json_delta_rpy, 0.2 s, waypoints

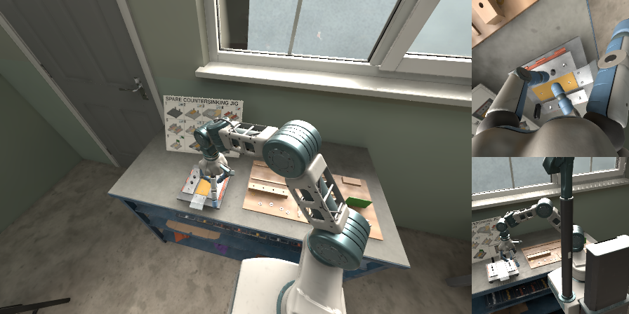R 418 371 96, 0 0 -100, -30 95 0, 13, tips 0 -16 157, 123 0 139, 0 16 157, -122 0 139. Base. Camera 16 182 728, 65 16 -74, 24 -97 0

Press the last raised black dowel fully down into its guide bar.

{"arm": {"position": {"x": -6.1, "y": 0.3, "z": -10.4}, "rotation": {"roll": -0.2, "pitch": 0.5, "yaw": 1.9}, "grip": 0.09, "thumb": {"thumb_x": 0.0, "thumb_y": 0.2, "thumb_z": 0.3}, "index": {"index_x": 0.6, "index_y": 0.0, "index_z": -0.5}, "middle": {"middle_x": 0.0, "middle_y": 0.0, "middle_z": 0.3}, "ring": {"ring_x": -0.9, "ring_y": 0.0, "ring_z": -0.9}}}
